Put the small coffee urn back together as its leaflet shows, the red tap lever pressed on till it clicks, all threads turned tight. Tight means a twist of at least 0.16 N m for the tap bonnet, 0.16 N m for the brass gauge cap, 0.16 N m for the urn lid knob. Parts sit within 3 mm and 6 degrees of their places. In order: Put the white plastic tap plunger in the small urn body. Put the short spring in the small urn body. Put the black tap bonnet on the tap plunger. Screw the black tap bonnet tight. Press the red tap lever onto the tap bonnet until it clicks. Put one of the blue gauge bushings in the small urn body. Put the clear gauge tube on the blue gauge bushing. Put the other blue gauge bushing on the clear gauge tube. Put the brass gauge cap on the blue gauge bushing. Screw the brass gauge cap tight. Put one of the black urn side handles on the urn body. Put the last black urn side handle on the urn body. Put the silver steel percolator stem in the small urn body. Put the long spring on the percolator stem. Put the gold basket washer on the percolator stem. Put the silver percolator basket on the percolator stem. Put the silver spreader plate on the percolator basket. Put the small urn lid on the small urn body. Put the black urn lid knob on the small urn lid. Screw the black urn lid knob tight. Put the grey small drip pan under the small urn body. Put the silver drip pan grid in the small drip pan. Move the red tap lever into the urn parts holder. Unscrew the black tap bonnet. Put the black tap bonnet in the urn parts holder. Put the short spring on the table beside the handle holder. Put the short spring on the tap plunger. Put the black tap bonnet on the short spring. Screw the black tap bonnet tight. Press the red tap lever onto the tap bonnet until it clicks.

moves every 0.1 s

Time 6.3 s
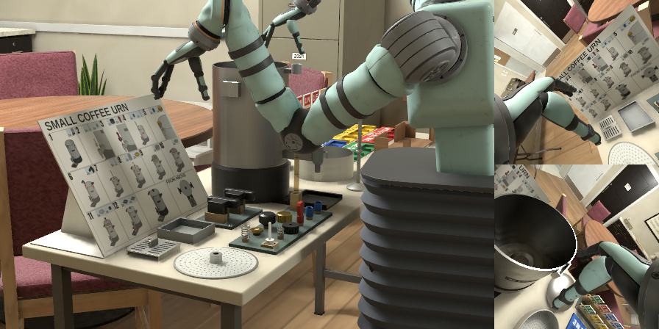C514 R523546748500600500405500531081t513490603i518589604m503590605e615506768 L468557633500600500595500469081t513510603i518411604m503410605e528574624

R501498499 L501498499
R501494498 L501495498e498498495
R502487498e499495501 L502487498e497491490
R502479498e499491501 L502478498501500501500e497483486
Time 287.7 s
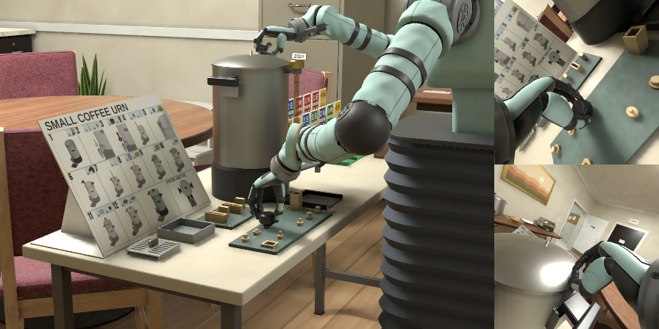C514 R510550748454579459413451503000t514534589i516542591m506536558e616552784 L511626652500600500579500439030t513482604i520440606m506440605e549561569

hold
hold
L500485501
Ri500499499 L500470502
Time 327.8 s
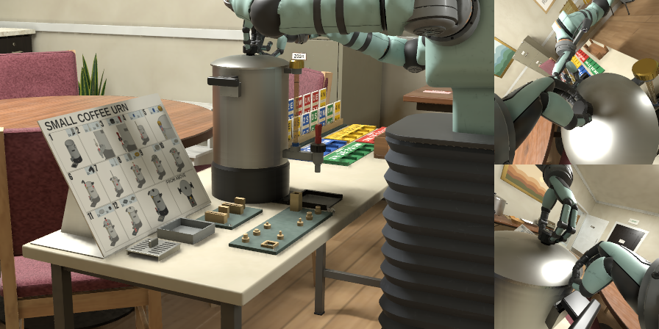C514 R510551749454579459413451503000t514535589i517542590m506538551e617553783 L503541729500600501459501409029t515481604i520440605m504440605e513518642

Rm500499502 Lt500501500i500499500
Rt501501500i500497499m500499504 Lt500502500i500498500m500497500
Rt502506497i501493496 Lt500502500i500498500m500496500
Rt502509496i502490494m500500501 Lt499507500i500494500m500493500
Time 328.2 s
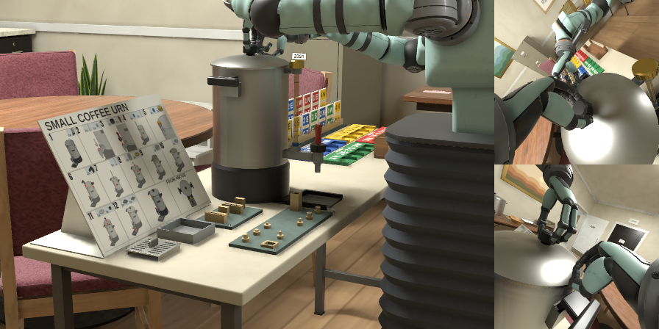C514 R510551749454579459413451503000t514534588i516543590m506537555e617553783 L503542729500600501458501409034t516484604i520437605m504437605e513517642

Lt498508500i500493500m501492500
Rm500501498 Lt498506500i500495500m501496500
Ri502490494 Lt498502500
Rt502510496i502489494
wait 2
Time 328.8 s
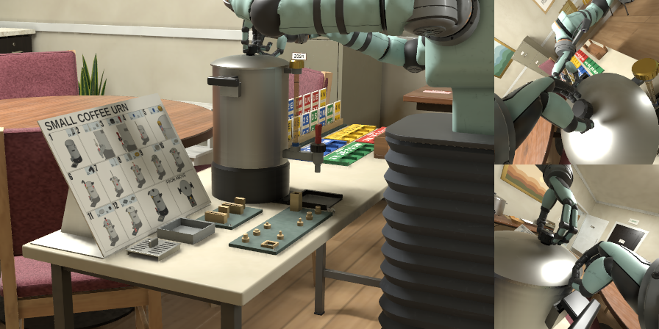C514 R510551749454579459413451503000t514535589i516542591m506538553e617553783 L503542729500600501458501409046t513490605i520432605m505432605e513517642

R499502497
hold
Lt499496500i500503500m500503500
Lt499494500i500505500m500504500
R499502497 Li500505500m500504500
Lt500495500i500505500m500504500
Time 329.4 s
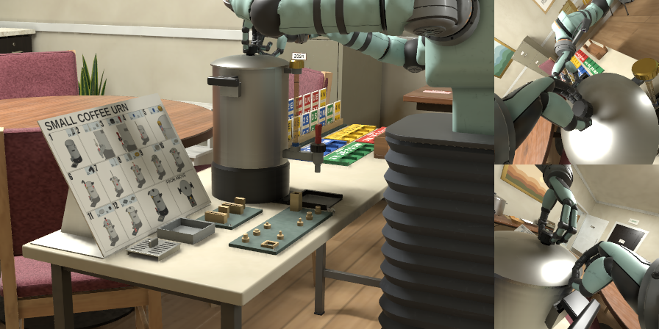C514 R510551749454579459413451503000t514535589i516542591m506538553e617552784 L503542729500600501458501409037t512485605i520436605m505436605e513517642

Lt500496500i500505500m500504500
Lt500496500i500505500m500504500
Lt500501500i500505500m500504501
Rt502510495 Lt501494499i500502500m500502500
Lt501482496i499507498m500507498
Lt503471491i498512497m500511496
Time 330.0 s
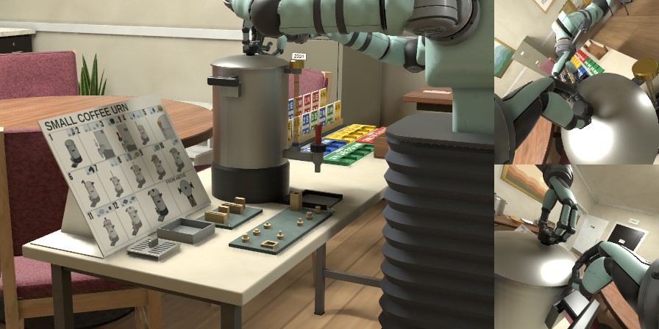C514 R510551749454579459413451503000t514535589i516542591m506538553e617552783 L503541729500600501458501409030t513482604i520440605m505440605e513517642

L500499498500502500500t503471490i498514496m499512495
L500499499500511500500t502470489i498516496m499514495
L500500499499518500500t501475491i499514496m500512496
L501500499499520500500t499478493i499513497m500510497
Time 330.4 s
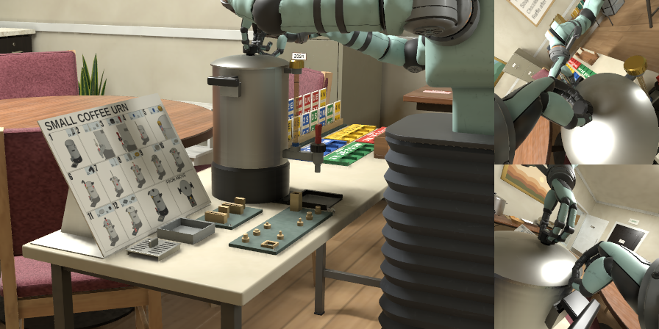C514 R510551749454579459413451503000t514535589i516542591m506538553e617552784 L503541729500600500443500418028t516481604i520440605m504441604e515517646

L501500499500519500500t498475492i499514496m501511497
L501500499500512500500t498472490i498515496m500512496
Lt497470489
Lt496470489
Lt495471489
Lt496479494i499510498m501508498
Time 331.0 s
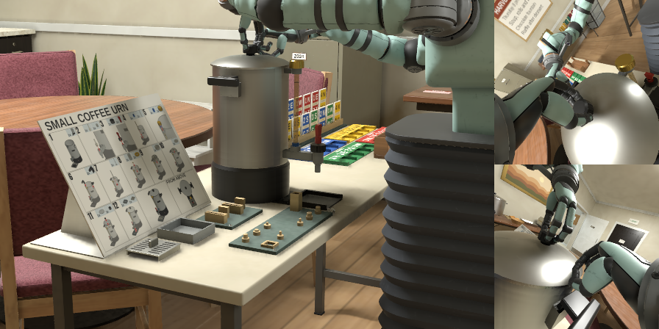C514 R510551749454579459413451503000t514535589i516542591m506538553e617552784 L503541729500600500432500427029t518482605i520441606m503441605e517515651

Lt499494499i500503500m500503500
Lt500501500i500499500m500499500
Lt500501500i500499500m500499500
Lt499501500i500498500m500498500
Lt499502500i500497500m500498500
Lt498506500i500494500m500493500
Lt496508500i500493500m501491500
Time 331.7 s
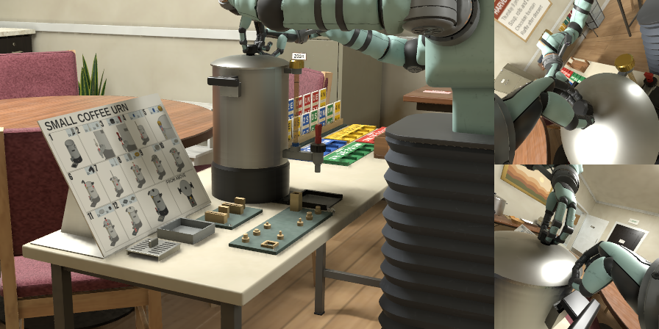C514 R510551749454579459413451503000t514535589i516542591m506538553e617552784 L503542729500600500431500427039t517487605i520436606m503436605e517515651

Lt496505500m502494501
hold
Lt498500500m501500500
hold
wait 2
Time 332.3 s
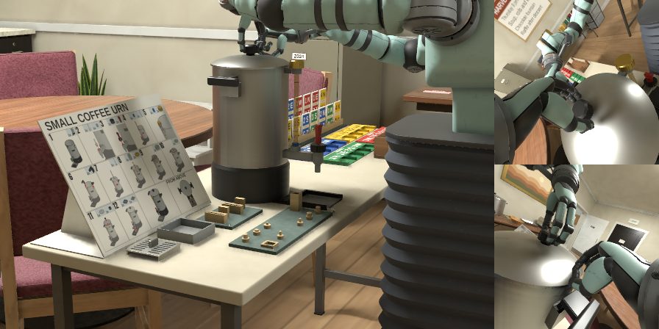C514 R510551749454579459413451503000t514535589i516542591m506538553e617552784 L503542729500600500431500427046t513490605i520432606m505432605e517515651

L499499498500492500500
L499499498500486500500t500497500i500503500m500503500
R499501497 L499499497500490500500t500495500i500505500m500505500
hold
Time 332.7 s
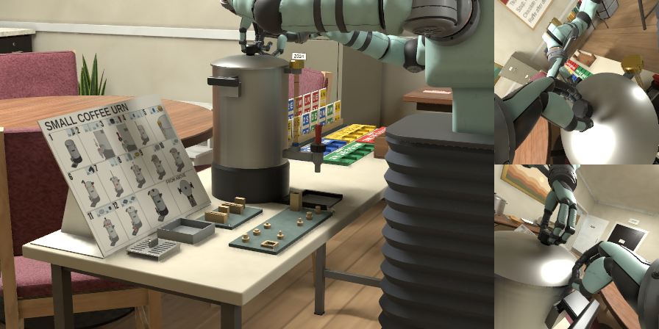C514 R510551749455579459413451503000t514535589i516542591m506538553e617552784 L503542729500600500442500418040t513487605i520435606m505435605e515516647

R499502497 Lt500495500i500506500m500505500
Lt500496500i500506500m500505500
Lt500495500i500506500m500505500
Lt500495500i500501500m500505500
Lt500493499i500505499m500503499
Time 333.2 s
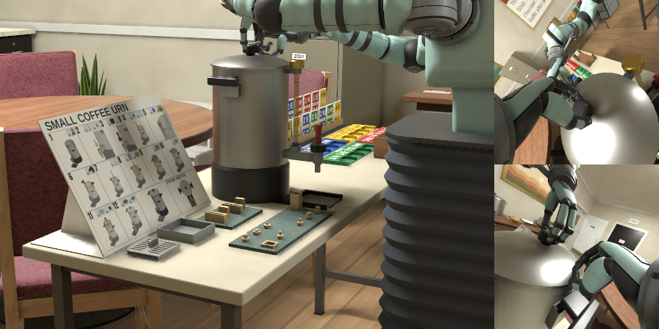C514 R510551749454579459413451503000t514535589i516542591m506538553e617552784 L503542729500600500442500418031t513483605i520439606m505440606e515516647

Lt501478494i499512497m500510497
Lt503466486i498519494m500516493
L500499498501501500500t503473490i498515495m500513494
L500499498500510500500t503472490i497517495m500515494
L500498498500520500500
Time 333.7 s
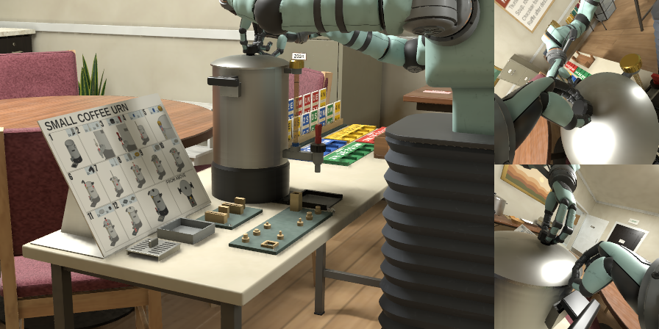C514 R510551749454579459413451503000t514535589i516542591m506538553e617552784 L502542729500600500437500422028t514481604i521441605m505440605e516516649

L501498498500524500500t502469488i497519494m499517494
L501498498500524500500t500466485i497521493m499518493
L501498497500515501500t499462482i498523492m500519492
L501498497500506501500t497463483i498523492m501517493
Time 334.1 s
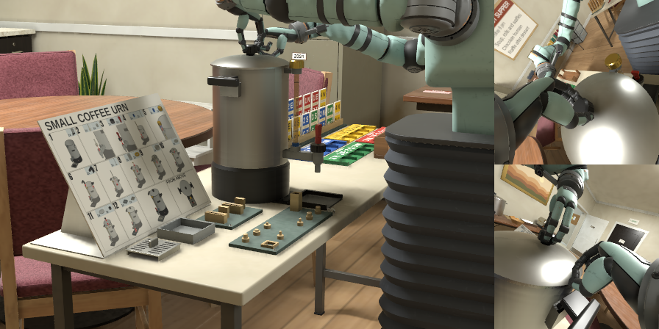C514 R510551749454579459413451503000t514535589i516542591m506538553e617552783 L502542729500600500417500444026t520480604i519441605m503443605e521511660

Lt496463483
Lt495463482
Lt496471489i498517495m501513495
Lt498490498i500506499m501505499
Lt500501500i501500500m500499500
Lt500501500i500499500
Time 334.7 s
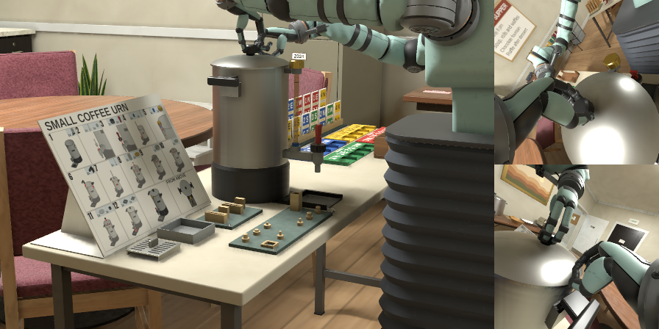C514 R510551749454579459413451503000t514535589i516542591m506538553e617552784 L502542729500600500416500446028t520481605i520440606m503442605e522511661

Lt500502500i500498500m500498500
L501499496500500500500t499502500i500498500m500498500
L501499497t498506500i500495500m500495500
Lt496508500i500492500m501490500
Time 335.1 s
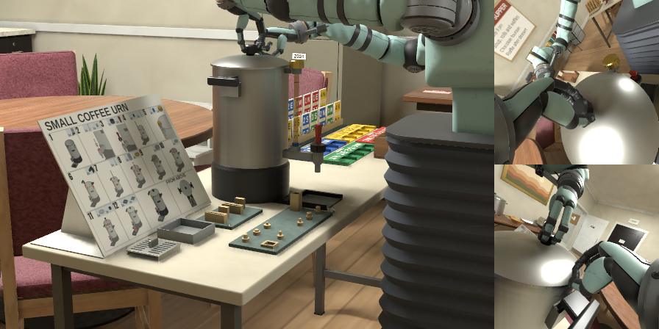C514 R510551749454579459413451503000t514535589i516542591m506538553e617552784 L502542729500600500416500446034t520484605i521437606m503438605e522511660

Lt495506500i500495500m502491500
Lt495503500m502496500
hold
Lt498500500
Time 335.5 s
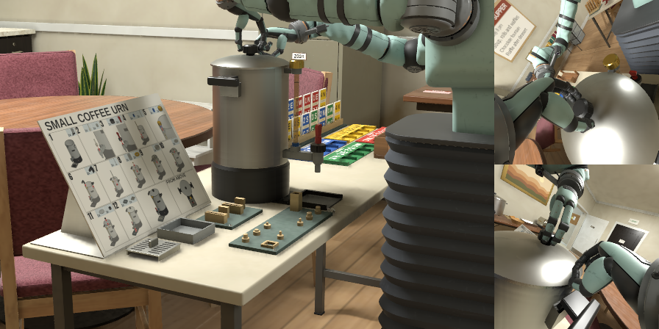C514 R510551749454579459413451503000t514535589i516542591m506538553e617552784 L502542729500600500416500446046t514490605i521432606m505431605e522511660

hold
Lt499500500
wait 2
R499492497 L501489497
R499482496 L501480497
R500470496 L501478498
